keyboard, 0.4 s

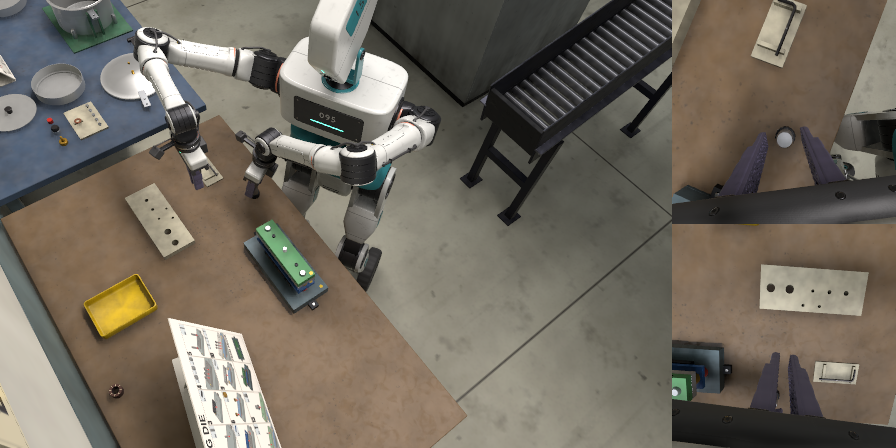R -300 1271 885, 0 100 -1, -54 0 84, 14. L -156 1404 969, -23 97 10, 40 0 92, 49. Base. Camera 1453, 6 86 51, 100 -7 0

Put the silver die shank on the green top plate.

L> a1 f7 w1 x36
